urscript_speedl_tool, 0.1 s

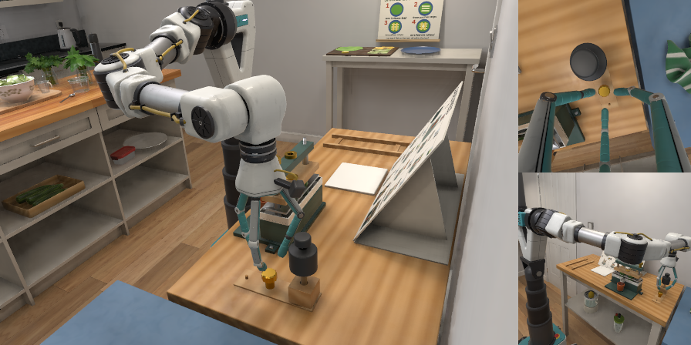R -22 459 576, -1 100 0, -97 0 -24, 42, tips 0 -27 199, 24 13 199, -24 14 199. Base. Camera 539, -3 44 89, 100 8 0

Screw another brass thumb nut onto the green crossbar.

speedl(in_tool([0.002, 0.003, 0.003, 0.00, 0.00, 0.00]), a=5)
rq_move(193)
set_thumb([0.000, 0.000, 0.000])
set_index([0.000, 0.000, 0.000])
set_middle([0.000, 0.000, 0.000])
set_base([0.000, 0.000, 0.00])
